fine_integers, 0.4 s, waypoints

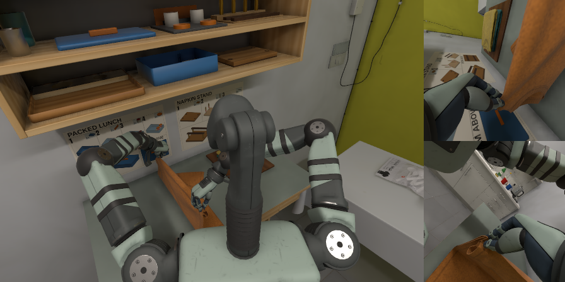R 329 93 153, -10 17 -98, -40 90 19, 0, tips 12 30 106, 17 43 106, 1 42 107, -10 39 103. L 668 270 152, 42 29 -86, -48 88 6, 0, tips 11 -31 106, 17 -44 106, 4 -43 106, -10 -38 102. Base. Camera -225 65 800, 83 -4 -55, -9 -99 -6
32868,9311,15275,6428,-30013,-2835,25,1229,2985,10552,1734,4311,10572,105,4230,10655,-1032,3868,10267,66754,27025,15164,-6267,25535,2590,0,1142,-3121,10560,1663,-4368,10589,357,-4282,10577,-1031,-3787,10225,0,0,0

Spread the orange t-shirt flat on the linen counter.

33650,7754,15641,6416,-29912,-3355,0,1576,5650,9449,1562,2703,9906,395,3272,10148,-1022,3825,10246,67637,25458,15575,-6110,25523,3042,0,1569,-5774,9388,1631,-2772,9912,404,-3522,10155,-1031,-3781,10225,1,-2,0
